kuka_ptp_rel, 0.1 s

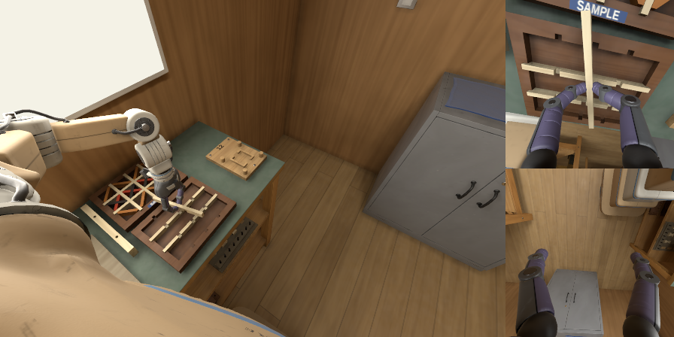R joints -15 133 18 136 -56 26 67, 264 -374 344, 0 0 -100, 0 100 0, 126, tips 0 -74 146, 0 74 147. L joints 34 64 -53 92 -76 -20 -61, 288 455 63, -3 -2 -100, 98 20 -3, 3, tips 0 10 145, 0 -9 146. Torso joints 625. Base. Head 31 49. Camera 81 42 691, 56 34 -75, 52 -85 0

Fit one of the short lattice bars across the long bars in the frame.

R: PTP_REL {A1 -0.21, A2 -0.07, A3 -0.04, A4 0.11, A5 0.08, A6 -0.31, A7 0.07}
L: PTP_REL {A1 3.98, A2 -2.55, A3 -4.07, A4 -3.17, A5 0.37, A6 0.59, A7 -3.12}
L: GRIP(0.0)
SET_torso({t1 1.4})
